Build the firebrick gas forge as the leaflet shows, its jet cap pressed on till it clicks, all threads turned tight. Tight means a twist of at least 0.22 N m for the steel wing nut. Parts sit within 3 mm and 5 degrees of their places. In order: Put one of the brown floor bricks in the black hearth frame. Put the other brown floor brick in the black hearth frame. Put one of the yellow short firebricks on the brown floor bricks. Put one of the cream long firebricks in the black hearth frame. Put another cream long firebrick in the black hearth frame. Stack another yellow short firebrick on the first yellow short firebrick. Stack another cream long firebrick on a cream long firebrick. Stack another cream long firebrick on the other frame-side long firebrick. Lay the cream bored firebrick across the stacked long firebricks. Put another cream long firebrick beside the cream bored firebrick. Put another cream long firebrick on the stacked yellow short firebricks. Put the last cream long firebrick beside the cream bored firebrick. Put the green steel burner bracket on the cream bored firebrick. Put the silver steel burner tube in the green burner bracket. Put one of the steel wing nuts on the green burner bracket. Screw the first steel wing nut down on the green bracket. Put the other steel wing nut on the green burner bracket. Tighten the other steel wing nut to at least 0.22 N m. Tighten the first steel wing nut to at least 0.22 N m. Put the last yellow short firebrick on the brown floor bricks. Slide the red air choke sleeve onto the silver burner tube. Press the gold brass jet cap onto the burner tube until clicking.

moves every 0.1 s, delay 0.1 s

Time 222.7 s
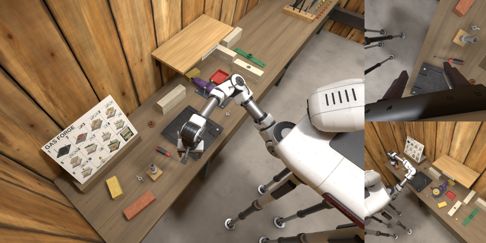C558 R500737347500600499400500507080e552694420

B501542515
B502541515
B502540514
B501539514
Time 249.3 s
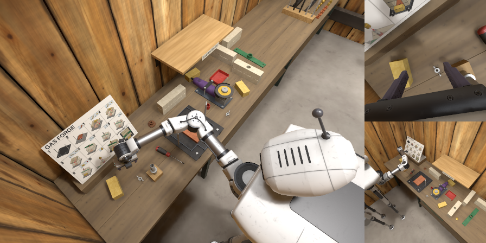C558 R416777352487599508585507551080e503719382

R466511464496501495500
R469511467496500495500
R476512474496500495500
R482512481497501495500
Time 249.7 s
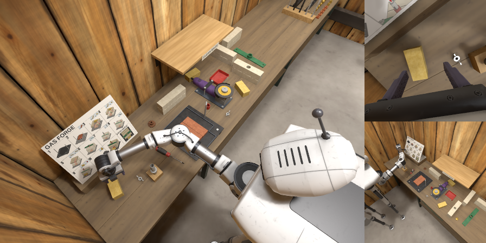C558 R402782337496600502586502551080e488724365

R491508491
R497502497499500500500
hold
hold
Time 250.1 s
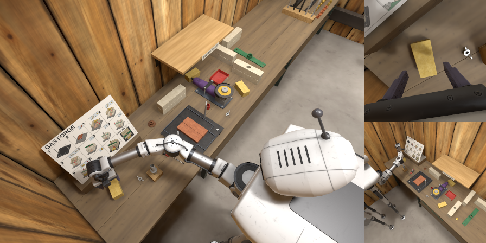C558 R399785333500600500587500550080e485726361

R499513499
R499527498
R500535498
R500535499
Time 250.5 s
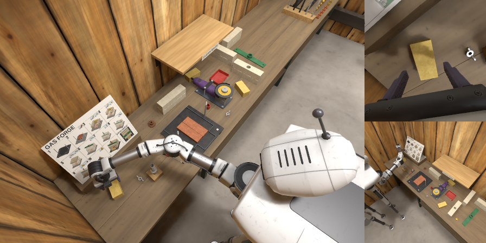C558 R398792333500600500587500550080e484730361

R500529500
R500521500
R500511500501500500500
R500504500
